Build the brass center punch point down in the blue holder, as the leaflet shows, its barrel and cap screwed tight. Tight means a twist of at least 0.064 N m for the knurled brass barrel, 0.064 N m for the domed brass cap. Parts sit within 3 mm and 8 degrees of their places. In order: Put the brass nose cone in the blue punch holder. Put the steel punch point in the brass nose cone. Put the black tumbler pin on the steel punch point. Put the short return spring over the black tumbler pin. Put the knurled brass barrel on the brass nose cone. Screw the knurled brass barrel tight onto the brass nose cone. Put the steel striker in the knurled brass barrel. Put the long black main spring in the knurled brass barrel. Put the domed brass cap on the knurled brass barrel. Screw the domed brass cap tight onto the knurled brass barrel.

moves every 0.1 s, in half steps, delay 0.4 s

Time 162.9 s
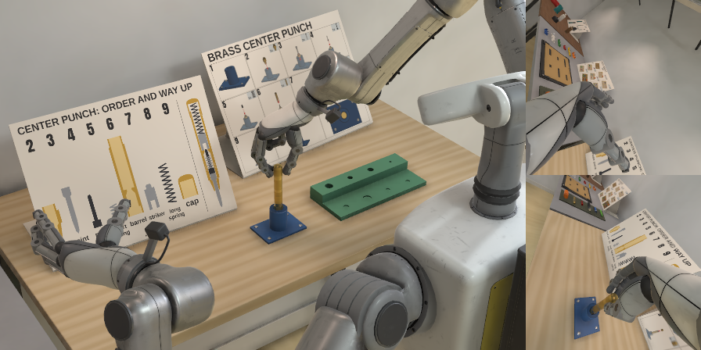C533 R508732618501600501400501494019t516534634i526569635m507570636r489546560e602628615 L435679504478492597597487521104t509510633i525388635m506387635r489387631e481751413

R503500503499390497500
R500498500498390499500t500499501i500501500r500498504
R501498498499388497500
R502500496499388497500
R502500496499388497500r500500501
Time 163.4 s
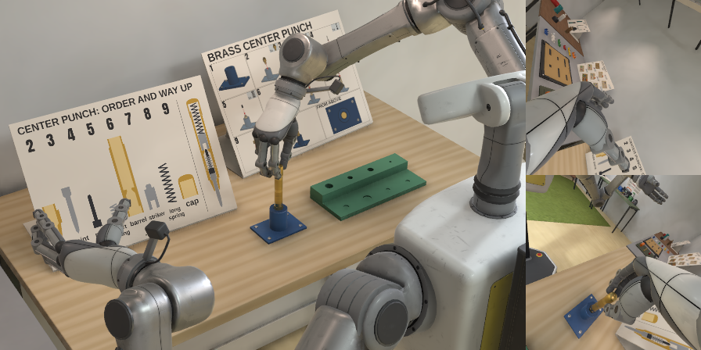C533 R508732619500600501452501413019t516533633i526567635m507570636r489546561e598649630 L434679505478493597597487521104t509510633i525388635m506387635r489387631e481751413

R502500496501388498500e406528446
R502498496503388497500r500500501
R500496496503390497500r500499503
R502498496503390497500i500501501r500499504
R503498497501388498500r500499505e465468449
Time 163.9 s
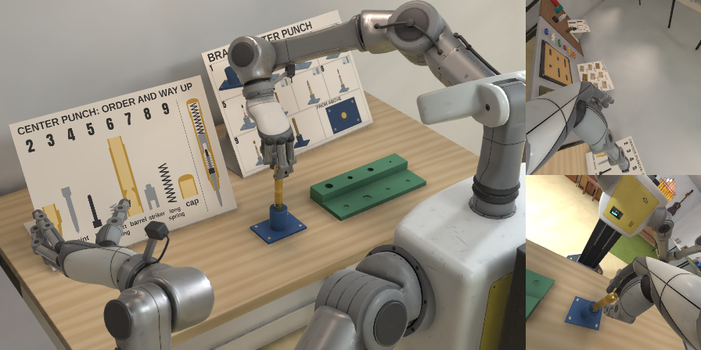C533 R507732619499600499547500412021t516532634i526568635m507570636r489544564e575662625 L434680505478493597597487521104t509510633i525388635m506387635r489387631e481751413

R504498495501388498500
R504496495503388499500
R503498497503388499500r500500501
R505496498502388501500t500499500
R503498497502388501500e536444491
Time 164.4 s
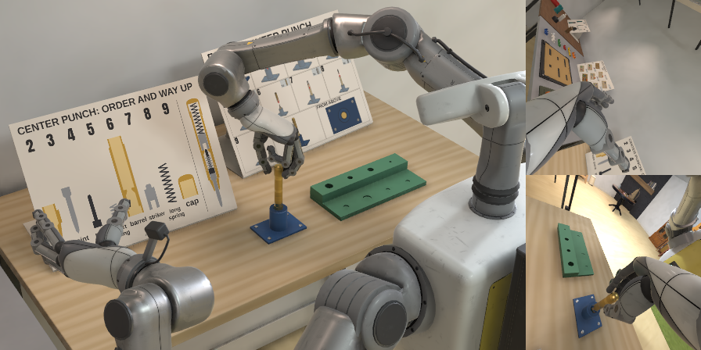C533 R507732619499600499600501492021t516532634i526569636m507570636r489543569e562659612 L434679505478493597597487521104t509510633i525388635m506387635r489387631e481751413

R503496497502388501500
R505496498502388501500
R505496498500388500500
R504498500500390500500e574474535
R504498500499390502500
